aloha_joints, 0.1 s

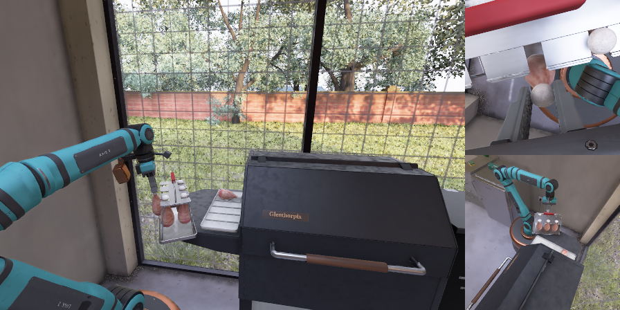R joints -60 -38 122 -7 92 -125, 198 181 1022, 15 1 -99, 7 -100 0, 25. Base. Camera 303 -665 1380, 25 93 -26, 97 -26 1
[-1.049, -0.666, 2.123, -0.128, 1.603, -2.175, 0.23, 0.000, 0.000, 0.000]

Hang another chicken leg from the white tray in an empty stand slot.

[-0.971, -0.630, 2.103, -0.069, 1.651, -2.251, 0.22, 0.000, 0.000, 0.000]
